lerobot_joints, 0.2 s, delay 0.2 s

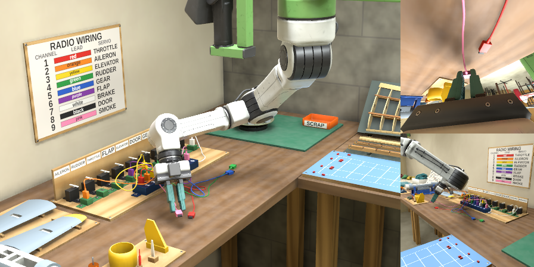R joints 42 57 -103 103 -92 79 98, 601 206 51, -43 34 -84, -60 -80 -1, 17. Torso joints 505. Base. Camera -406 1360 756, 59 -74 -31, -79 -61 -3
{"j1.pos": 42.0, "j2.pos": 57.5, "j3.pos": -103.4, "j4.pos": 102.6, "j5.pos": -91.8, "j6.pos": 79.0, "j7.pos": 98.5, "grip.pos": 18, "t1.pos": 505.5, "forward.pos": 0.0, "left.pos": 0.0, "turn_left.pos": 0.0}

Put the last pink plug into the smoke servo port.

{"j1.pos": 49.6, "j2.pos": 66.4, "j3.pos": -98.8, "j4.pos": 115.4, "j5.pos": -94.9, "j6.pos": 82.4, "j7.pos": 116.6, "grip.pos": 0, "t1.pos": 505.8, "forward.pos": 0.0, "left.pos": 0.0, "turn_left.pos": 0.0}
